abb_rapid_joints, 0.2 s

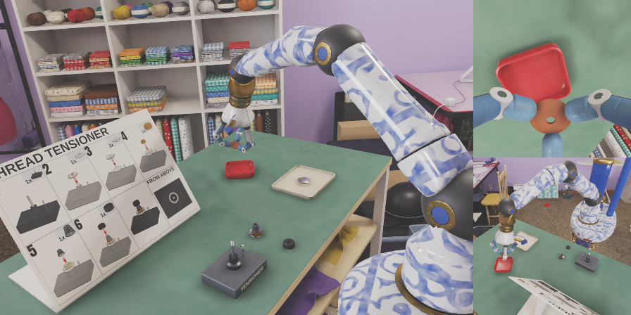R joints 32 46 3 64 -4 52 -7, 627 -334 105, 25 -16 -95, 89 -34 29, 27, tips 0 -23 132, 18 10 133, -19 11 132. Torso joints 504. Base. Camera 125 623 565, 42 -81 -42, -90 -43 -7
MoveAbsJ [31.8,45.8,3.1,64.5,-3.9,52.3,-6.9], vmax, fine, tool0;
g_MoveTo 27.4;
Set_thumb [0.0,-23.0,132.3];
Set_index [17.6,10.3,132.5];
Set_middle [-18.7,11.1,132.1];
Set_torso [503.9];
Set_base [0.0,0.0,0.0];

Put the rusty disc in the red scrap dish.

MoveAbsJ [33.3,52.9,3.0,55.7,-3.5,53.2,-8.0], vmax, fine, tool0;
g_MoveTo 12.6;
Set_thumb [0.0,-20.2,131.1];
Set_index [14.4,7.3,130.5];
Set_middle [-14.9,9.8,130.1];
